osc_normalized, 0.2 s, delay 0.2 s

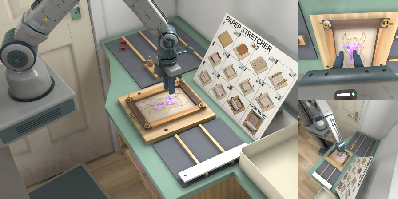R 496 -230 77, 0 0 -100, -12 -99 0, 26. Base. Camera -226 -1227 1065, 41 65 -64, 81 -58 -7

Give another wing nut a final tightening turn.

[0.168, 0.082, 0.002, 0.000, 0.006, 0.581, 0.52, 0.000, 0.000, 0.000]
